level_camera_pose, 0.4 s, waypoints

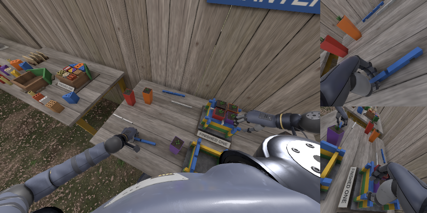R 406 499 223, -7 100 3, -75 -7 66, 27, tips 14 26 124, 24 68 125, 6 68 125, -10 41 64, -22 40 57. L -165 684 232, 0 100 0, -28 0 -96, 9, tips 15 -35 124, 24 -59 125, 7 -58 126, -10 -40 62, -21 -40 56. Base. Camera 703, 0 82 58, 100 0 0
R602625306493600503425493566027t500500500i500500500m500500500r500500500l500500500 L459671308500600500472500404009t500500500i500500500m500500500r500500500l500500500 B500500500

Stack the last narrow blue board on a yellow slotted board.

R608619332495600504443494582027r500499502l501500502 L459663308500600500472500404000t501484494i499509497m499510496r500499496l500499497
